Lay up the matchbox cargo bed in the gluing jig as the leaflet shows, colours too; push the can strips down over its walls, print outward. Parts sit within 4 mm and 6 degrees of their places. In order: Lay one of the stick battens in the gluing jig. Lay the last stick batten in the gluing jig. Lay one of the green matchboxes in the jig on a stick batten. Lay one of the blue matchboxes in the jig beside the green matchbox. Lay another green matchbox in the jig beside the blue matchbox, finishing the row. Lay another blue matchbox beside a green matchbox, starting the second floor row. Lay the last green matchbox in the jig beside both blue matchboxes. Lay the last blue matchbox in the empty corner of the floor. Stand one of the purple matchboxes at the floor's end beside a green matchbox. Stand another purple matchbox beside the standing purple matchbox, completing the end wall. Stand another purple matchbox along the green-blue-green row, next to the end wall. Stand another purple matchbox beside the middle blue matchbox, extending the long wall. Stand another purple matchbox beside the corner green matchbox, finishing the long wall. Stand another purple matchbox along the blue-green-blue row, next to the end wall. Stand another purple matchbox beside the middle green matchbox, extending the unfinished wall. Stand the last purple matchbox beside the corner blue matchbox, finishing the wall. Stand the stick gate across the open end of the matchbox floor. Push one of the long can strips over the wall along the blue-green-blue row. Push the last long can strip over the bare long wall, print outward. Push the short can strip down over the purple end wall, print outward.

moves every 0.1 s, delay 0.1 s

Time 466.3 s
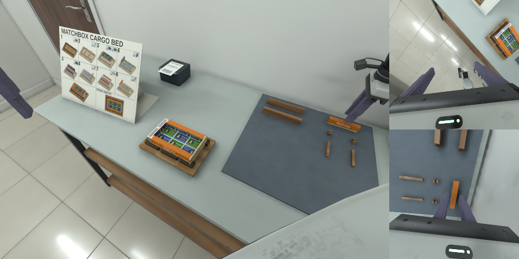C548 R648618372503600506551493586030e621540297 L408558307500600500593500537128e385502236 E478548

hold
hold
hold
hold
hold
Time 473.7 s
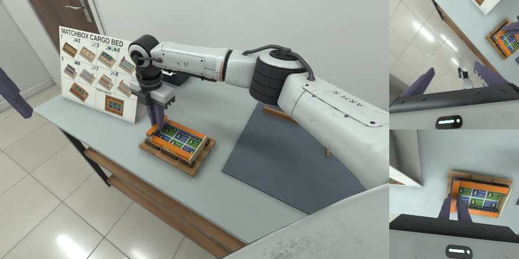C548 R470615359496600503586505449017e541545324 L408558307500600500593500537128e385502236 E478548

R499506500499500499500
R499507500498500497500
R499508500498500497500
R500507501499500497500
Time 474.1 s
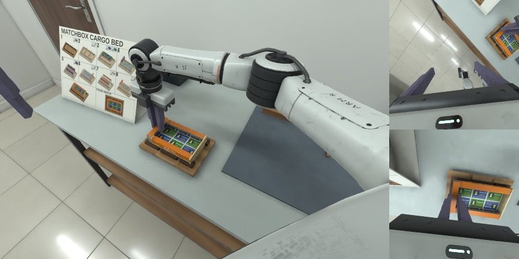C548 R470618359497600502586504449017e538546323 L408558307500600500593500537128e385502236 E478548

R501504501
R500503500
hold
hold
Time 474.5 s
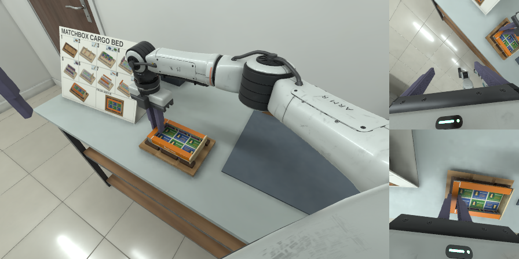C548 R470620359500600500586500449017e535547322 L408558307500600500593500537128e385502237 E478548

R500500500
hold
hold
hold
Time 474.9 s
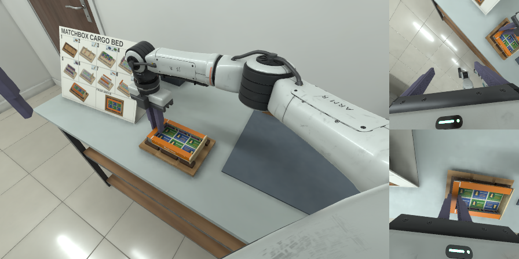C548 R470619359500600500586500449017e535546322 L408558307500600500593500537128e385502236 E478548

R500500501500500500505
hold
R500500500
hold
hold
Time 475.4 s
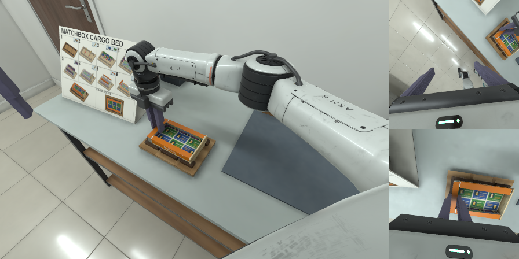C548 R470619359500600500586500449023e535546322 L408558307500600500593500537128e385502236 E478548

hold
R500498500
R500493500
R500484500
R500474500
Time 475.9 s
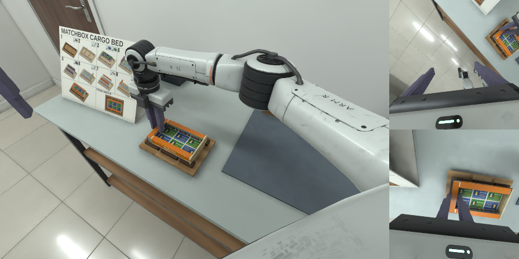C548 R470619359500600500586500449022e535546322 L408558307500600500593500537128e385502236 E478548

R500467500
R500465500
R500468500
R500476500
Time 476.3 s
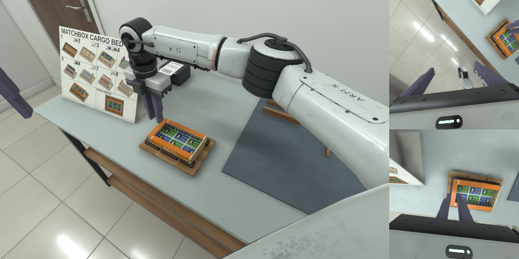C548 R470605359500600500586500449022e536539323 L408558307500600500593500537128e385502236 E478548

R500486500
R500494500
hold
hold
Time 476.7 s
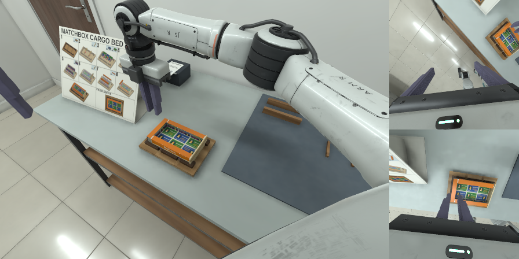C548 R470598359500600500586500449022e536536323 L408558307500600500593500537128e385502236 E478548

hold
hold
hold
hold
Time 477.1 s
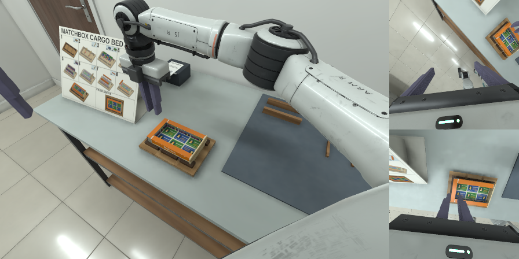C548 R470597359500600500586500449022e536536323 L408558307500600500593500537128e385502236 E478548

hold
hold
hold
hold
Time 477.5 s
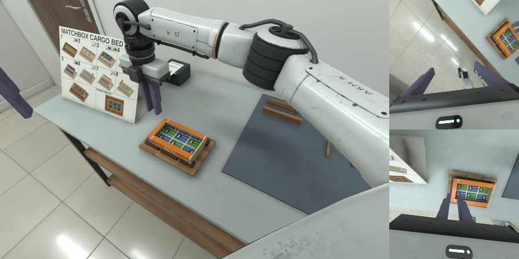C548 R470598359500600500586500449022e536536323 L408558307500600500593500537128e385502236 E478548

done
